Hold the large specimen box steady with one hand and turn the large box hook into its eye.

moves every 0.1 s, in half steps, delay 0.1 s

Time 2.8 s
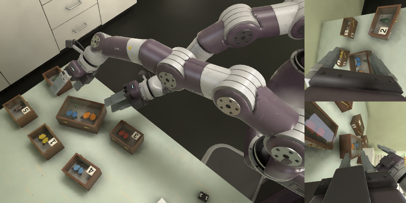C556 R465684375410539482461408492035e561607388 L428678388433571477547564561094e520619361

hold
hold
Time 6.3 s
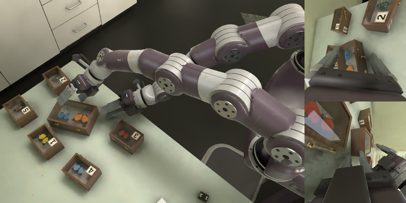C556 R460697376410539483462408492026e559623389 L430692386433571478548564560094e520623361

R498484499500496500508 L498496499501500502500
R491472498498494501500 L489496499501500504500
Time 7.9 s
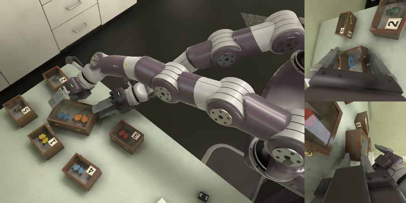C556 R453695375410537476465407490034e557629391 L423691384429567479544566561094e517630359

R506510500501500498497
R506510500
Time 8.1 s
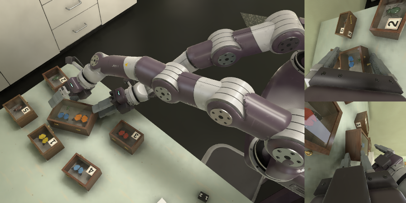C556 R453695375410536476465407490033e557629391 L423692384429567479544566561094e517630359

R506512500501500496497
hold
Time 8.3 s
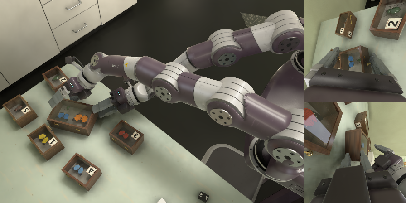C556 R453695375410536475465407490031e557629391 L423691384429567479544566561094e517630359

R506512500501500496497
hold
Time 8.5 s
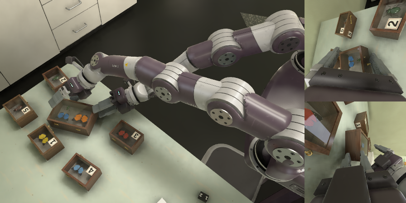C556 R453695375410536475465407490030e557629391 L423691384429567479544566561094e517630359

R505514503
hold
hold
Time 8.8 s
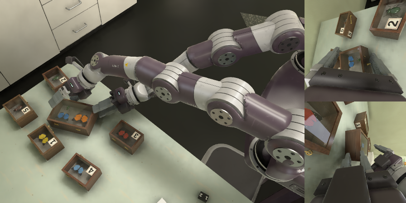C556 R453695376410536475465407491030e557629392 L423691384429567479544566561094e517630359

R504514501501500496497
hold
R504514501501500496497
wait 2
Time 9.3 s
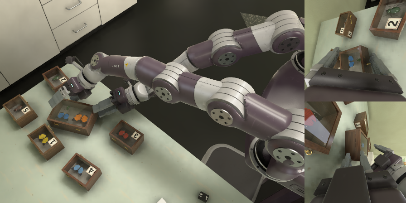C556 R453695375410536475466407491029e557629392 L423691384429567479544566561094e517630359

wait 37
L500500500
hold
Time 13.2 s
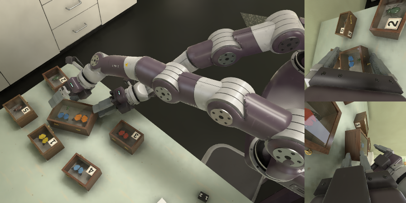C556 R453695375410536475466407491029e557629392 L423691384429567479544566561094e517631359

hold
hold
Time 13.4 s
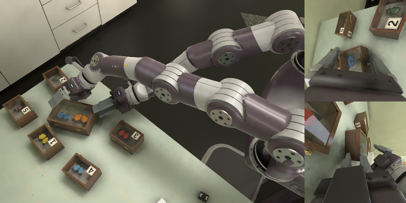C556 R453695375410536475466407491029e557629392 L423692384429567479544566561094e517631359

L501498498
L500502494499498498500
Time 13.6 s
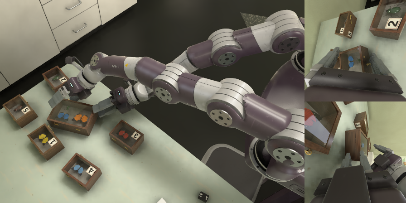C556 R453695375410536475466407491029e557629392 L423692384429567479544566561094e517631359

L504504493499498496500
L510504493498500492500
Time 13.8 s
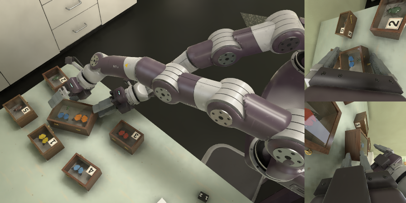C556 R453695376410536475466407491029e557629392 L423692383430568478544566561094e517632359

L513498494499500490500
L515498494497500490500
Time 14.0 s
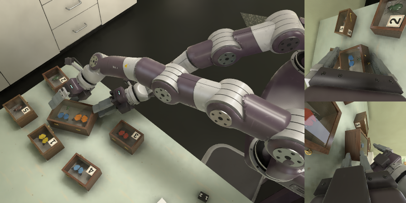C556 R453695375410536475466407491029e557629392 L424692383432570478546565561094e517630359

L515494494497500490500
L515492495497500490500
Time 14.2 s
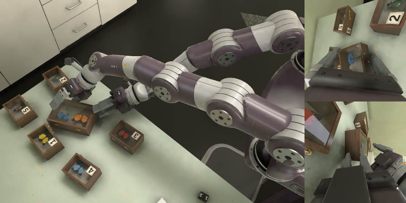C556 R453695375410536475466407491029e557629392 L425692382434572477548564560094e517627359

L513490494497500490500
L513490494497500490500
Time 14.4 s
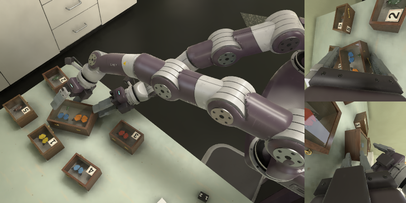C556 R453695375410536475466407491029e557629392 L426691382437574476550562560094e517625359

L509488495
R506516500503502495497 L506484498
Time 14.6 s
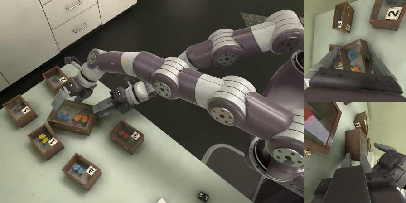C556 R453695375410535475466407491029e557629392 L427690381439575476552561559094e516623359

L502482499
L496480501501500504500
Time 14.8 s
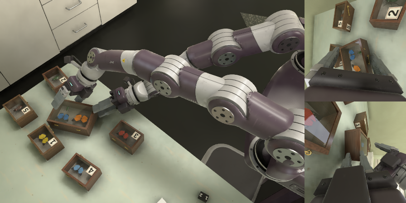C556 R453695375410535476466406491028e557629391 L428689381439575476552561559094e517622359

R506516500501500496497 L492484500502500506500
L490486501502500508500
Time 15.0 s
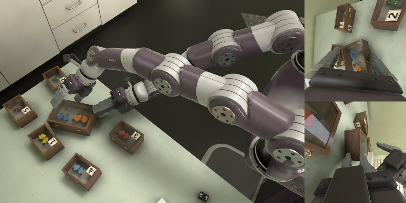C556 R453695375410535476466406491028e557629391 L427687381438575476551562560094e517621358

L490488501500500508500
L488490501501500510500
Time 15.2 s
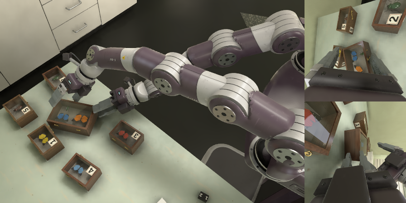C556 R453695375409535476466406491028e557629391 L426686382436573477550563560094e517620358

L488494501503500510500
L492500502502500508500
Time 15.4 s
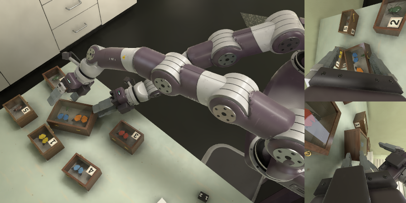C556 R452695375409535476466406491028e557629391 L424685382433571477547564560094e517621358

L496502501
hold
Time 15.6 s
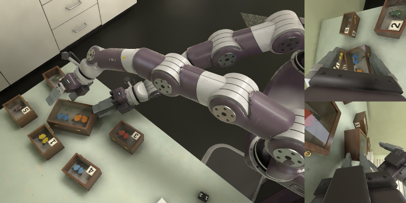C556 R452695375409535476466406491028e557629391 L423685382432570478546565561094e517622358

L500498500501500502500
hold
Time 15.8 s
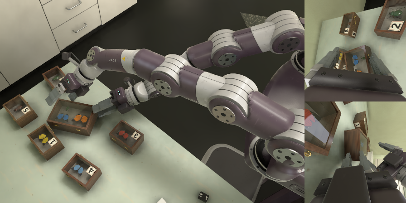C556 R452695375409535476466406491028e557629391 L423685382432569478546565561094e517622358

hold
hold
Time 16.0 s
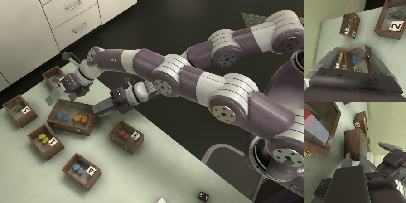C556 R452695375409535476466406491028e557629391 L423685382431569478545565561094e517622358

L504490505
R509516502502500493507 L507480508
R511512501 L511468509
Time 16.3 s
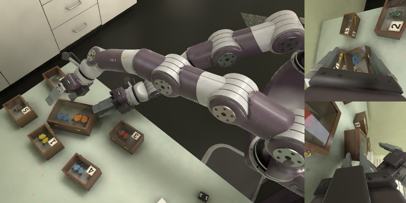C556 R452695375409535476466406491028e557629391 L423684383431569478545565561094e517620359

R513502500501500496509 L516460506501500502500
R523486499 L523450501502500506500
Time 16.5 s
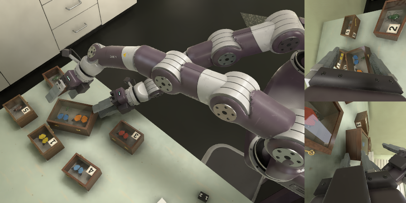C556 R453696376410537476464407490042e557628391 L424681384431569478545565561094e518615359

R534466502499500498514 L529444500502500508500
R548456507 L530442495502500508500
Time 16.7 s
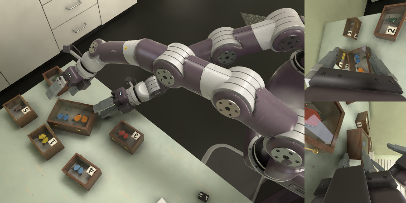C556 R456694376410537476464407491054e558622391 L426675384429567479543566562094e520607359

R560454511500500500539 L529444493504500505500
R565456516 L527452492504500505500
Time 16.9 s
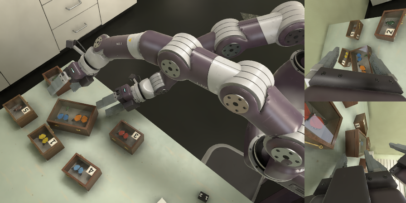C556 R461689377410537476464407491069e560613392 L429669383427565480542566562094e523599358

R564458519 L522460491502500506500
R553468516 L517470493
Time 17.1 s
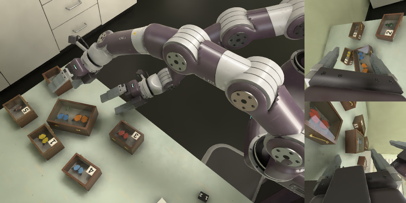C556 R468685378410537476464407491094e563606393 L432664382425564481540566563094e525594357

R539478511500498500500 L512480497501498502500
R521488506 L508492498
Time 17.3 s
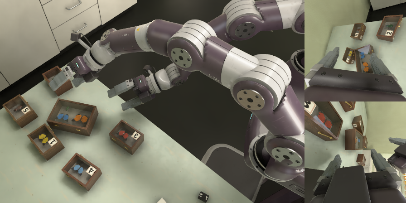C556 R474682380410537476464407491094e564602394 L433661382425563481540566563094e526592356

hold
R502498501
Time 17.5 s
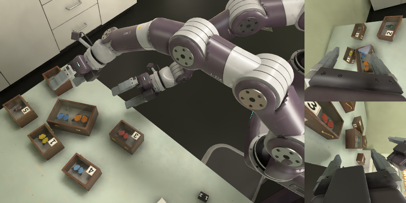C556 R475681380411537476464407490094e565601394 L434661381425563481539567564094e526592356

hold
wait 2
L502496501
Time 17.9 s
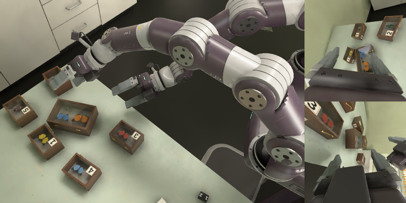C556 R475681381411537476464407490094e565601394 L434661381425563480539566564094e526592356

hold
L504496501
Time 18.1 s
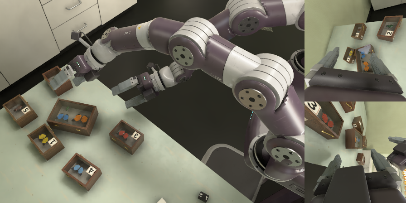C556 R475681381411537476464407490094e565601394 L434661382425563480539566564094e526592356

hold
hold
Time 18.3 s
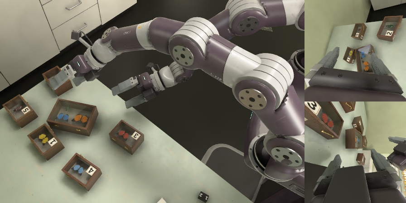C556 R475681381411537476464407490094e565601394 L434661382425563480539566564094e526592356

hold
hold
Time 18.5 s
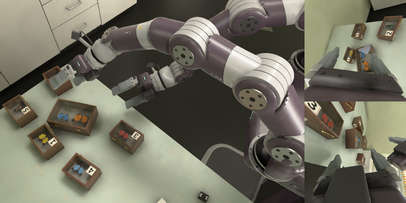C556 R475681381411537476464407490094e565601394 L434661382425563480539566564094e526592356

hold
hold
